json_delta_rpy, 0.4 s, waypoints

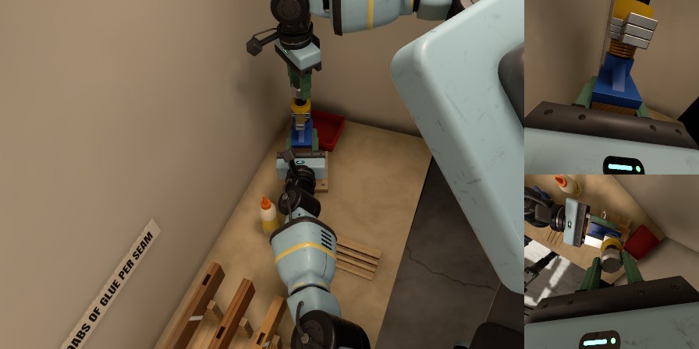R 640 -234 316, -1 -1 -100, 89 -46 0, 37. L 638 -228 174, 51 -86 0, -86 -51 1, 48. Base. Camera 238 327 903, 45 -43 -78, -80 -58 -13

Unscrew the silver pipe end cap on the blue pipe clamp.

{"right": {"position": {"x": 0.2, "y": -0.1, "z": 1.1}, "rotation": {"roll": 0.3, "pitch": 0.4, "yaw": 40.4}, "grip": 0.24}, "left": {"position": {"x": 0.1, "y": 0.7, "z": 0.0}, "rotation": {"roll": 0.0, "pitch": 0.1, "yaw": 0.1}, "grip": 0.31}, "base": {"forward": 0.1, "left": 0.1, "turn_left": 0.0}}
